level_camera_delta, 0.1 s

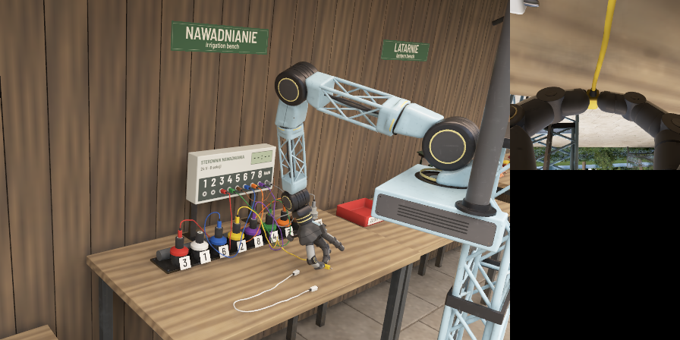R 329 828 1649, 47 86 -20, 50 -7 86, 7, tips 0 -18 157, 30 123 158, 0 12 159, -30 122 159. Camera 868, 2 28 96, 100 -8 0

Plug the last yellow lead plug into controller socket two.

R500500500500500500493t500517490i500502497m500473482r500505496
